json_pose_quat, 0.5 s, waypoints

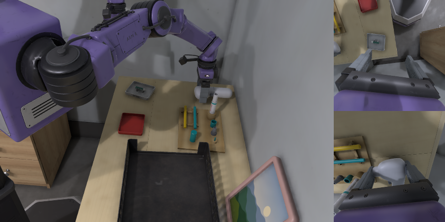R 634 -279 809, -6 -5 -100, 80 59 -7, 82. L 513 38 952, -14 -18 -97, -20 97 -15, 93. Base. Camera -225 -663 1517, 64 40 -66, 58 -81 7
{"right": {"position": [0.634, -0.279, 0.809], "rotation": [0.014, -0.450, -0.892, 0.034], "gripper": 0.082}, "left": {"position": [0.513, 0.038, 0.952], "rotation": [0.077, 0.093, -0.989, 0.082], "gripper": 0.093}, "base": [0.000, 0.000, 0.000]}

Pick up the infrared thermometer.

{"right": {"position": [0.548, -0.251, 0.875], "rotation": [0.011, -0.179, -0.981, 0.072], "gripper": 0.072}, "left": {"position": [0.504, -0.027, 0.950], "rotation": [0.172, 0.184, -0.956, 0.152], "gripper": 0.066}}
